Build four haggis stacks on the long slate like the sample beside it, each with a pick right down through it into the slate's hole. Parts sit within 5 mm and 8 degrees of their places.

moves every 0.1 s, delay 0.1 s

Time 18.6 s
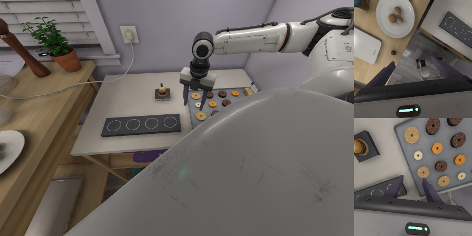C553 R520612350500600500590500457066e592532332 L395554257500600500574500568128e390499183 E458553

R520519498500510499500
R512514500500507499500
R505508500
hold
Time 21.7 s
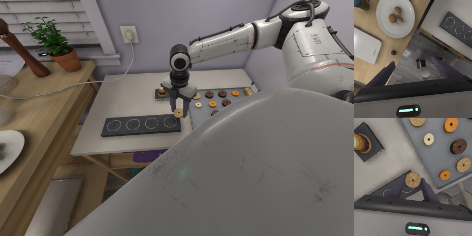C553 R498617344501600500582499443054e570528343 L395554257500600500574500568128e390499183 E458553

R446500491
R446500492
R446500492
R445500491
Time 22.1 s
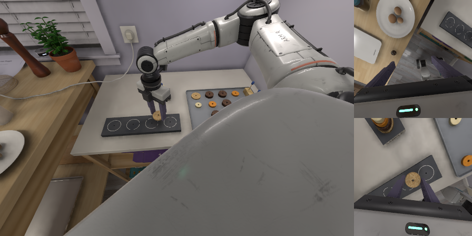C553 R474617340501600500582499443054e545528346 L395554257500600500574500568128e390499183 E458553

R445500492e448501490
R446500492
R446500493501500501500
R447501492
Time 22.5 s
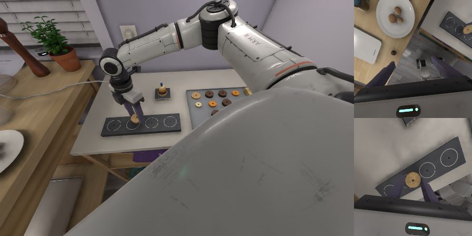C553 R449616336501600499582499443054e521529341 L395554257500600500574500568128e390499183 E458553

R451503493
R458505494
R470507496
R482507499
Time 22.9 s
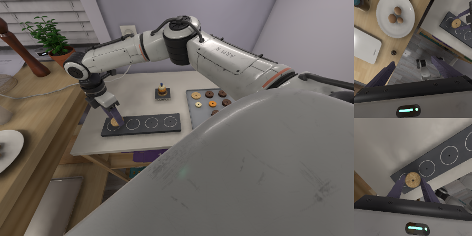C553 R428618332501600499582499443054e501534331 L395554257500600500574500568128e390499183 E458553

R492504501
R498501501
hold
hold
